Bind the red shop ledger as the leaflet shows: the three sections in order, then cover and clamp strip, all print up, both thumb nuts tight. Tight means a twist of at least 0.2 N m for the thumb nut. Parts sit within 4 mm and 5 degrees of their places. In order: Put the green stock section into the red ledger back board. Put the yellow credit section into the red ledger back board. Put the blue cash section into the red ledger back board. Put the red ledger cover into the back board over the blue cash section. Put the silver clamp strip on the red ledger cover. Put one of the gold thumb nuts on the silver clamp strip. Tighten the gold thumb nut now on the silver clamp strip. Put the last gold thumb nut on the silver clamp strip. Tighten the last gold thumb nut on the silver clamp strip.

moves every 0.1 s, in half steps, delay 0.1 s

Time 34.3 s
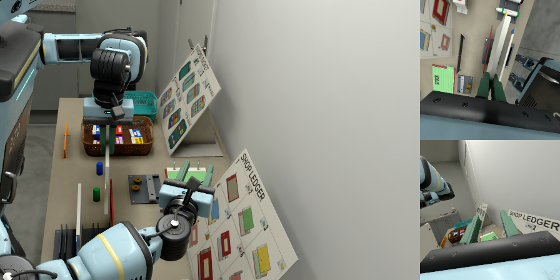C530 R509662498521483596598499478044e431673406 L462666519500600491401498487008e458632598

L637478585473518500500e491528596
L630484574473518500500e489528568
L618490558473518500500e493526542
L608492542471518497500e496522520
L600502529471518499500e502522501
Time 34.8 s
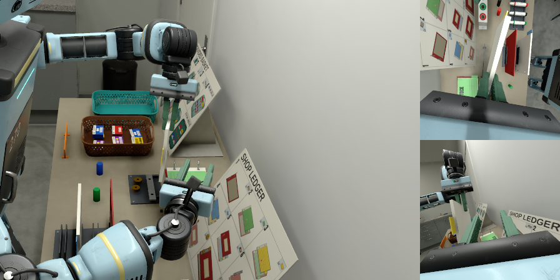C530 R509662499521483596598500478044e431673406 L499662539495593463400497507008e456639615

L591504518473518500500
L581510509475516499500
L575506502475516499500
L559504506482512498500
L541502509488508498500
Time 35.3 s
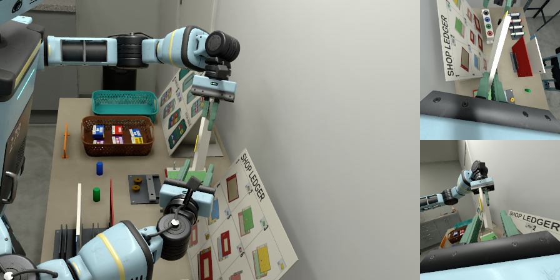C530 R510662499521483596598500478044e432673406 L518664543488583445402500521008e458641606

L519498506
L504498499
L501498498500500500500
hold
hold
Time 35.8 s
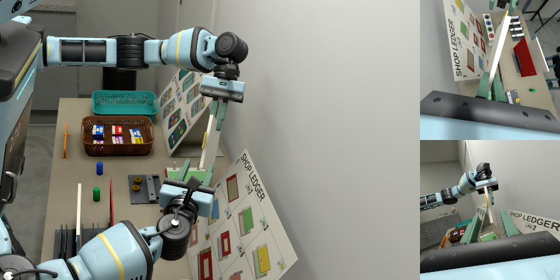C530 R510662499521483596598500478044e432673406 L520663544488582444402500522008e458640603

hold
R508490547
R515480593e548500542
R517480600e550498547
R516484583e543498545
R512492556e531500535
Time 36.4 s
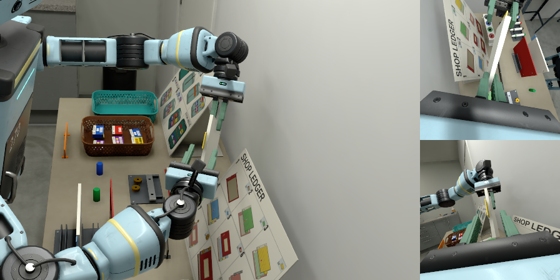C530 R512658516521483596598500479044e442673416 L520663544488582444402500522008e458640603

R508494536500500500460e520498523
R505498518500500500460
R502498507500502500464
R500500500
hold
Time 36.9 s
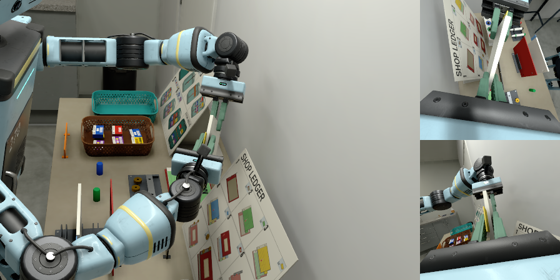C530 R514657523522483596598500478008e444673420 L520664543488582444402500522008e458640603

hold
hold
hold
L500500500500500500523
hold
hold
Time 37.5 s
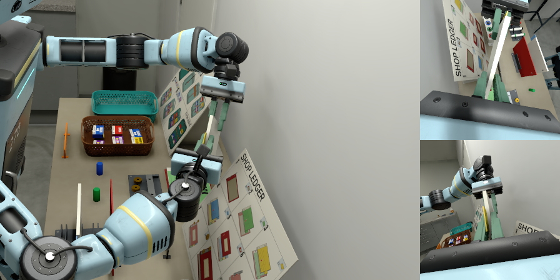C530 R514657523522483596598500478008e444673419 L520663543487582444402500522030e458640603

hold
L501488509
L506462527
R499502510504502508500 L502462549505494497540
R500508527510506522500 L489494568517488493540
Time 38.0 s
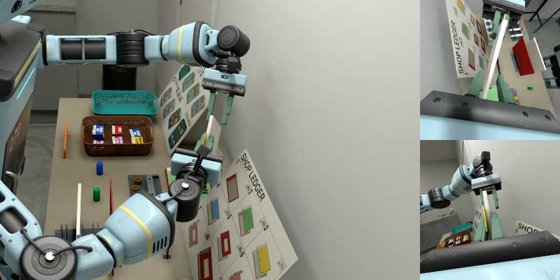C530 R514657523523483596597502477008e444673420 L520657549489583445402501520034e458637605

R502514540513508533500 L480520584526482489540e480512597
R502516549512510542500 L474526597531480487540e472508604
R502518555514512548500 L469530612538476485540e463506604
R501526559513514552500 L468546616540474485532e457510598
R500530561512514554500 L469558612538476487500
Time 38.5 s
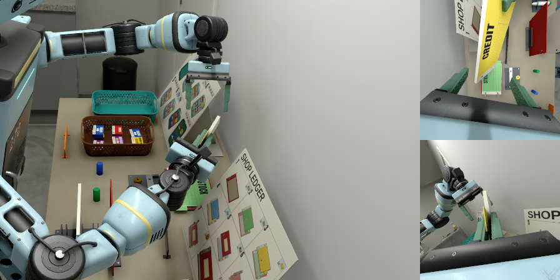C530 R514663539541486590582548469008e447676425 L512667579511597478401511499110e449640633

R501540559510514555500 L473576600533478487500
R501556559507516557500 L476592585528482490500
R501570559503518558500 L480602569523486493500
R501586557499520558500 L485608556519488493500
R501592551493520555500 L488608545514490494500e473536527
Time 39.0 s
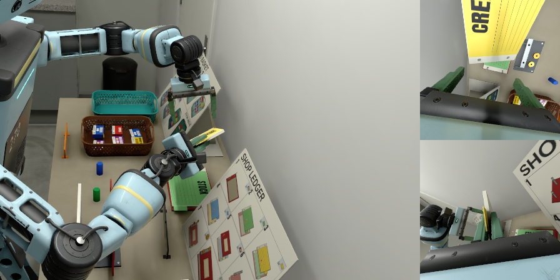C530 R515680553556508582545581462008e453678438 L507691598521598501403521488110e438649648

R498590539491520548500 L488598538512492495500
R498576527492518537500 L490580531510494495500
R498564520494514527500e501520536 L492568525509494497500
R500544515494510519500 L495548517507496498500
R500526508496506511500 L496530511504498499500
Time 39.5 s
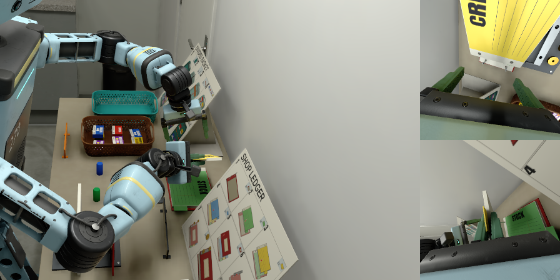C530 R514700561561535571509586450008e455681449 L504713607524596512405526485110e434657651

R501512504 L498512506
R500506500501500503500 L497506501
hold
hold
hold
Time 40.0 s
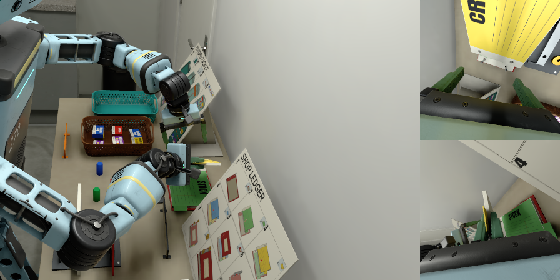C530 R514701562561536571507586450008e455682450 L504714607524596513405526485110e433658652

R502508526500496500500
R503516549500494500500
R501514551 L502500501
R496510534
R496508520
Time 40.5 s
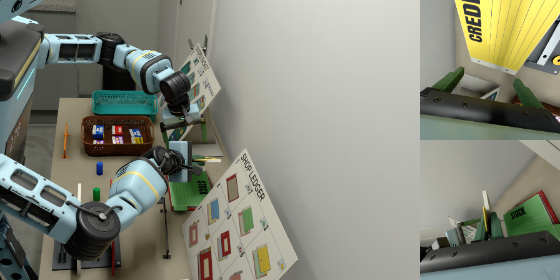C530 R515704571559536572509586450008e456683459 L504714607524596513405526485110e434658651

R496508511
R498508506
R499510502
R499512502
R499510502
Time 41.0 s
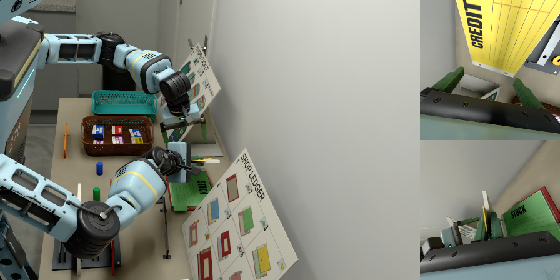C530 R514707573559536573509586451008e455685461 L504714607524596513405526485110e434658651

R500510500
R500510500
hold
hold
hold
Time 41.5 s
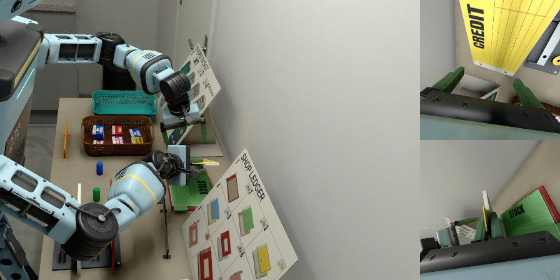C530 R514709573559535573509587451008e454686461 L504714607524596513405526485110e434658651

R498502499500500500540
R498502499500500500540
R500500500500498500540
R500498500500498500540
R501498498498500499540
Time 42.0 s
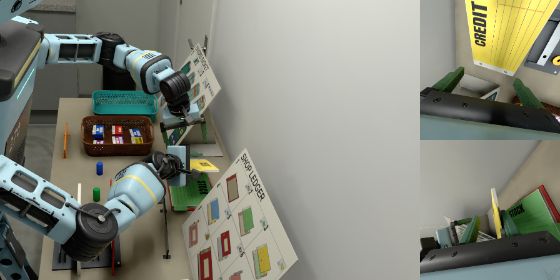C530 R514709573558535573509587451048e454686461 L504714607524596513405526485110e434658651

R500500500498500499540
R500500500500500500540
R500500500500500500540
R500498500500500500540
R500498500500500500526
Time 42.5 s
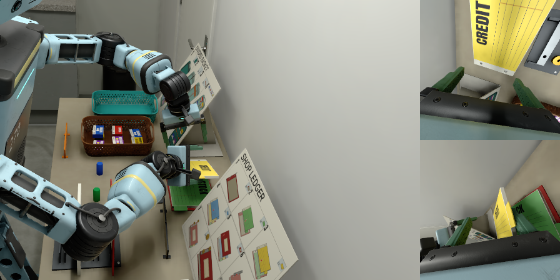C530 R514709573558536573509586451105e455685461 L504714607524596513405526485110e434658651

hold
hold
R500502500498500499500
R501516498486502498500
R501530496472504495500
R502538492466504494500
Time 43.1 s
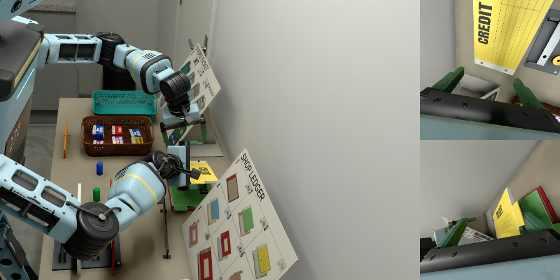C530 R514711572560540570510583444110e456684462 L504714607524596513405526485110e434658651

R502540488466502494500
R502538486466500496500
R502536486466500496500
R502536486466500496500
R502534488468500496500 L495496494498502499460
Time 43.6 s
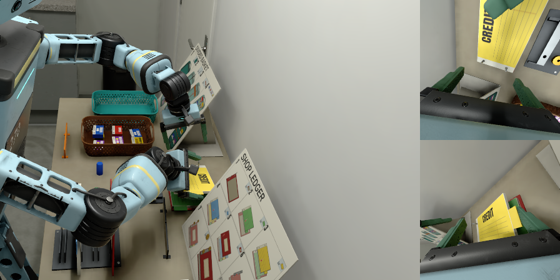C530 R515722569563556553513560421110e459678468 L504714607524596513405526485110e434658651

R503522482480500496500 L473472458486516504460
R503504478496500499500 L451446422474530511460
R499462483512500502500 L439434406471536514460
R497422495526500504460 L435436400472536514467
R496404499539500508460 L433446398475532513500e514488488
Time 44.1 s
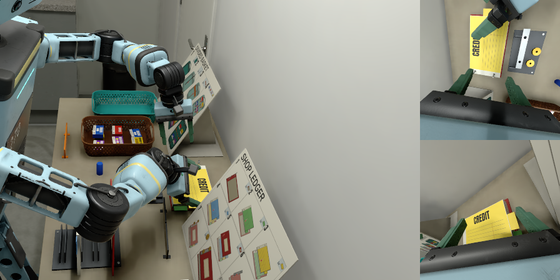C530 R515720565564558550514555418109e460675463 L494702591517598491402518502058e433655652

R495402494548498507460 L430456396477528514500e521492481
R497402482550496501460 L428470396481522513500e528500471
R499400470547490492470 L426484393488518513500e533508460
R502390461536480473500 L428490394493510510500e539506449
R502386454523472455500 L428492396497504510500
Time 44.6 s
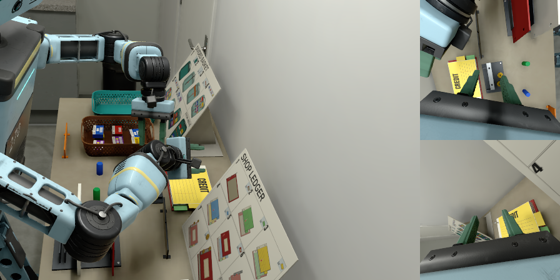C530 R514692560560531574519584449044e456676445 L475694562502596472403508521047e441655643

R502396448513472445500 L429494398503498509500
R502404440510472440500 L431494399508490507500
R501424435506474441500 L432496401513482504500
R502444434503478442500 L432496403517478505500
R499458435501480444500 L434498404520472504500
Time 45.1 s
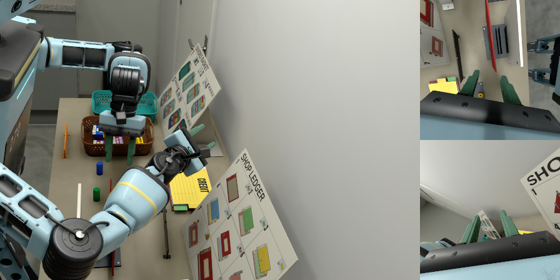C530 R515667544546495589570564468044e450673428 L456692533498598479401501512047e455653617

R499468435498482445500 L435504406523468501500
R498470432498484445500 L440510416523468501500
R497476430498484447500 L451514430519470500500
R491484414496488453500e475496465 L465512451513478500500
R484494397494494460500 L480508471508488500500
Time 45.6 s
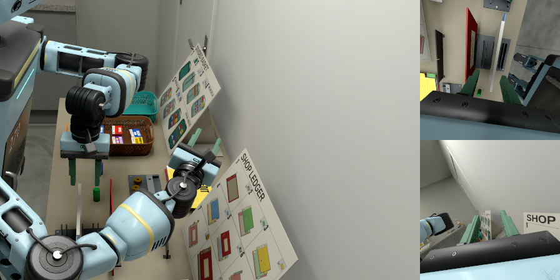C530 R514659525523478595596520481044e444675420 L440694511501600498401500485047e458649585

R480508391489500474500 L492504487504494501500
R479518399490504486500 L497502497
R483514428492504493500
R490510457495502496500
R498504480496502499500
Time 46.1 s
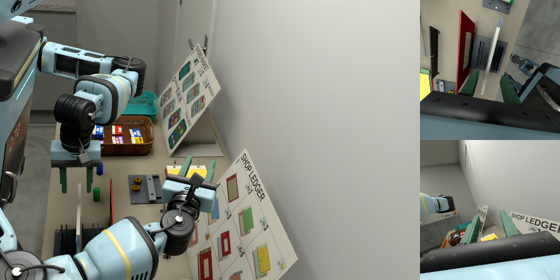C530 R510661500521482596598500479044e432672407 L439695508500600500402500481047e458649582

hold
hold
hold
L503538503500500500484e500512506
L505574504
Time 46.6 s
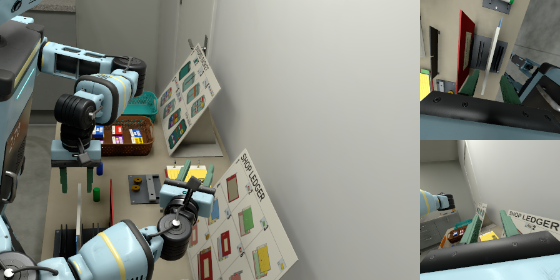C530 R510662499522483596598500478044e432671406 L439696508500600500402500481047e458650583

R500500500 L503578503
L501560503
L501544503
L500528500
L500514500
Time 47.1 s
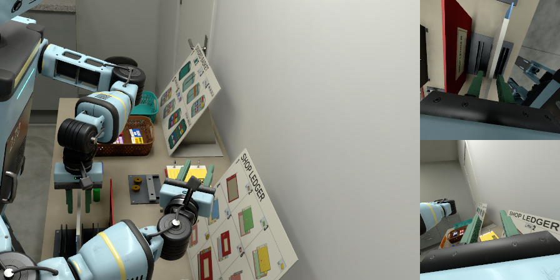C530 R510662499522483596598500478044e432671406 L440713509500600500402500481031e457658584

L500504500
hold
L500500500500500500469
hold
hold
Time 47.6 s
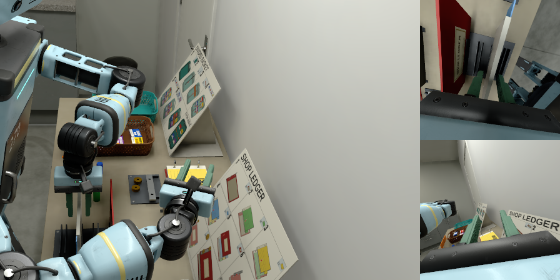C530 R510662499522483596598500478044e432671406 L440714509500600500402500481018e457658584

hold
hold
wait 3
L500470500
L500438500
L501408498
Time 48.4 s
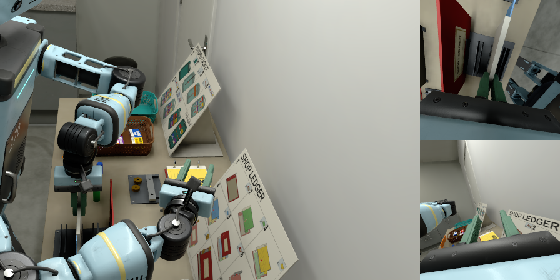C530 R510662499522483596598500478044e432671406 L440708509500600500402500481008e458655584

L500388500
L500376500e504426493
L504378501e500402500
L523384513496504499500e499410523
L552394529490506499500e499442550
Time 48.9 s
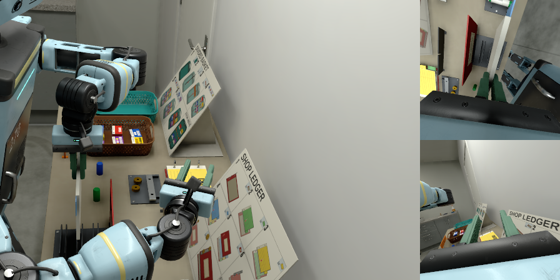C530 R510661498522483596598499478044e432671406 L441675510501600499402500482008e458634585

L592428554483510501500e502486587
L624458574479514502500e499514611
R501502503 L634478580477514501500e496530608
L630482572475516500500e492530587
L621488561475516499500e490528564
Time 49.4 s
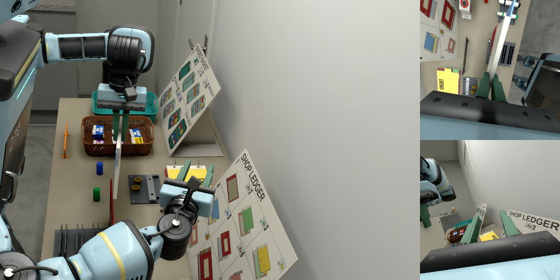C530 R510662499522483596598500478044e432672406 L469664527498598481400497493008e457637610

L616490551477516499500e491522541
L609496540477516499500e496520520
L602500530475514499500e498518506
L594504521475514499500
L588504513475516499500
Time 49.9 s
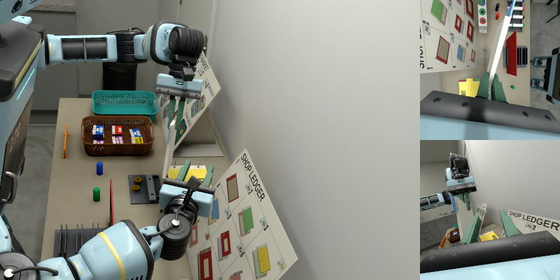C530 R510661499522483596598499478044e432671406 L501662540493591458401497510008e456642615

L582508507477516499500
L576504505479514500500
L559502506484510499500
L539498508490506499500
L520498504
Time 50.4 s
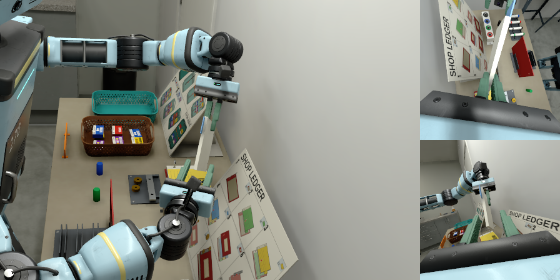C530 R510662499522483596598500478044e432671406 L519664544488582444402500521008e458641604

hold
hold
hold
hold
R506492548
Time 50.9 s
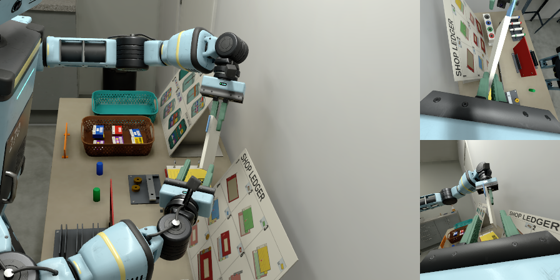C530 R510662499522483596598500478044e432671406 L520664543488582444402500522008e458641603

R513482592e548502542 L500498500498500499500
R515480601e552500548
R516484583500500500500e543500545
R513492559e533500535
R508492536500500500460
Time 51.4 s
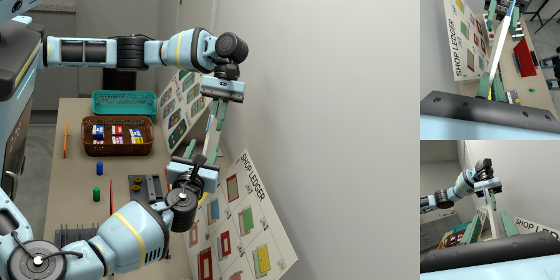C530 R513658520521483596598500479044e443672417 L520663544488582444402500522008e458641603

R503500518500500500460
R503496505500500500460
hold
hold
L500500500
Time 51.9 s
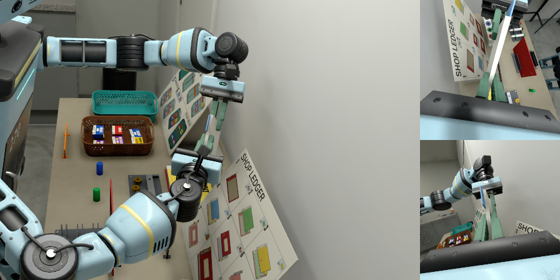C530 R514657523521483596598500478008e445672419 L520663543487582444402500522008e458641603

hold
hold
L500500500500500500523
hold
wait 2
L501496503
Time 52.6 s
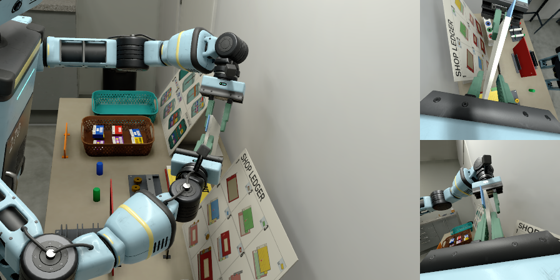C530 R514657523521483596598500479008e445671419 L519663543487582444402500522031e458641603

L505476518
R499500504502502501500 L506458535503498499540
R498504518506504514500 L496474560512492495540
R499512535509508530500 L484506579524484491540e483506587
R502516547511510537500 L476524591529480488540e477512602
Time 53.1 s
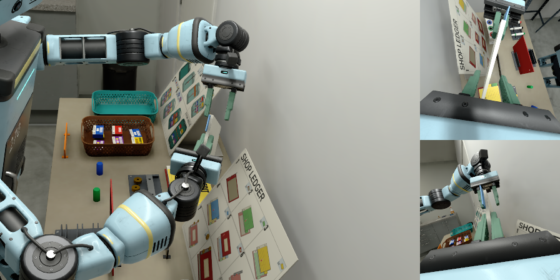C530 R514659527526483595596512476008e445673420 L519659555494587451401502516065e457638613

R502518555514510544500 L471530606533478487540e467510605
R501522559514512550500 L468538616538474487531
R502528561513514552500 L469550614538474485500
R501534563511514554500 L470562608536476486500
R499550563506516556500 L475582595531480489500
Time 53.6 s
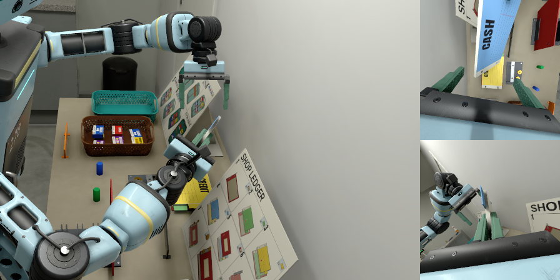C530 R514666543544490589577556469008e449676429 L510671585515598484401514495110e445643639

R502560561503518558500 L479596581528484492500
R501578559501520559500 L482606564521486494500e464534541
R500592554499520558500 L486610550517488493500
R498592546495520551500 L487604542514490494500
R500584534491518541500e508522549 L489594536512492495500
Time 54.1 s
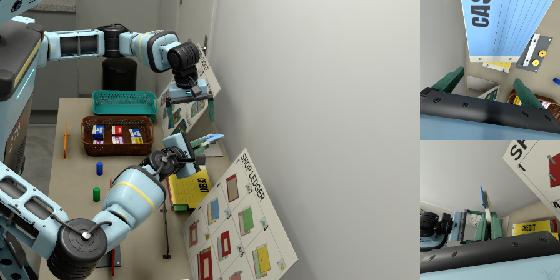C530 R514685557557516581535584459008e454680443 L506696602522597504404522486110e436653650

R499568525492514531500e504518541 L490576531509494497500
R499552516495512524500 L493560523507496498500
R499532510498508514500 L498536514505496497500
R500522506498504508500 L497524510
R501508503499502504500 L499510504
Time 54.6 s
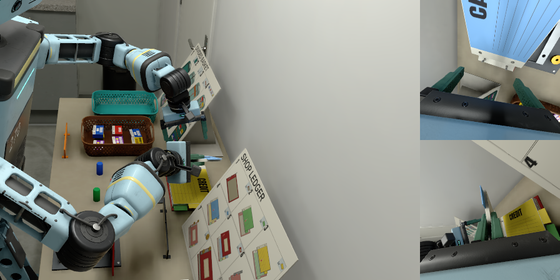C530 R514700563560535572510586451008e454683451 L504713608524596513405526483110e433659652

L500502500502500501500
R498500499
hold
hold
hold
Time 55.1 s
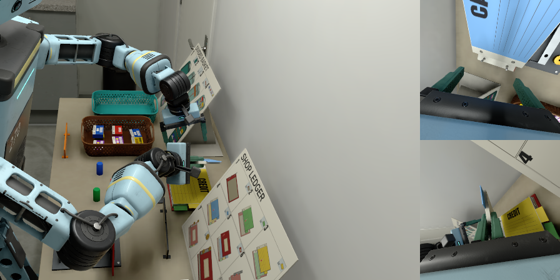C530 R514701563560536572508586450008e454683451 L504714609524596513405526483110e433659652

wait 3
R504506522
R503514543502498501500
R498514546
R496510532
R496508520
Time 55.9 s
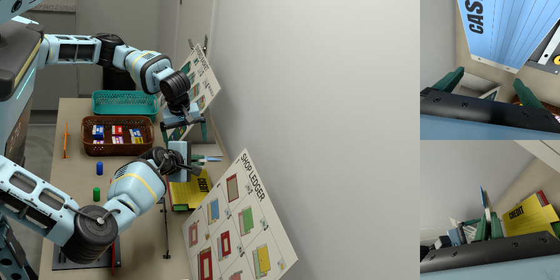C530 R514703571559535572509587451008e455685459 L504714609524596513405526483110e433659652

R498508512 L498500499
R498508506
R499510502
R500512500
R499510502
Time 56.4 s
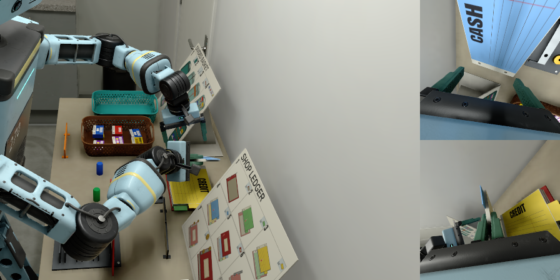C530 R514706573559535572509587451008e454686461 L504714609524596513405526483110e433659652

R499510502
R500508500
R498506499
hold
hold
